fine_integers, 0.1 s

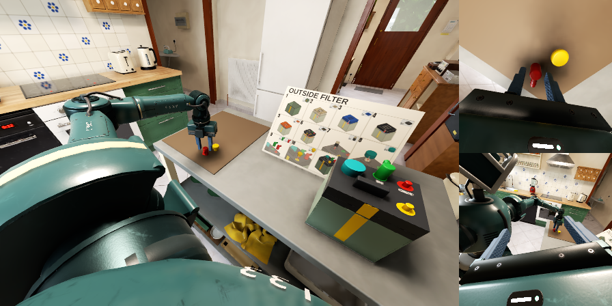R 332 -126 423, -36 93 -7, 86 36 36, 110. L 372 541 46, 0 0 -100, 62 -78 0, 39. Base. Head 48 39. Camera 87 64 454, 52 58 -63, 74 -67 0
33164,-12568,42311,-7219,-16316,-11797,11000,37193,54071,4642,29634,10334,40,3869,0,0,0,8360,6810

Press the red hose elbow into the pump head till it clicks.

33167,-12573,42310,-7219,-16314,-11797,11000,37192,54071,4142,29632,10338,51,3869,3,10,-1,8358,6810
